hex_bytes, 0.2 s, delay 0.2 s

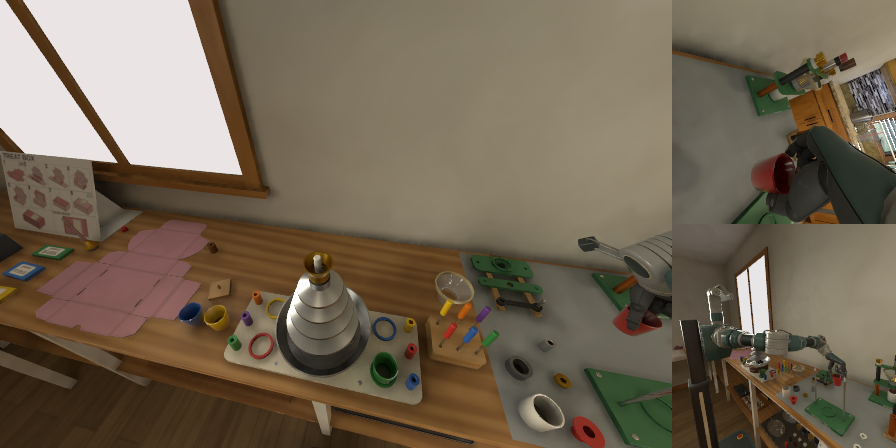R 665 479 230, 11 94 -32, 95 -1 32, 29, tips 15 15 124, 15 74 125, 6 44 66, -10 41 58, -22 40 53. Base. Camera 610, 0 66 75, 100 0 0

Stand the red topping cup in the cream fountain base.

7A880871E800800800DAE80080080080080080080080D7ED80280C7EE800800800800800800
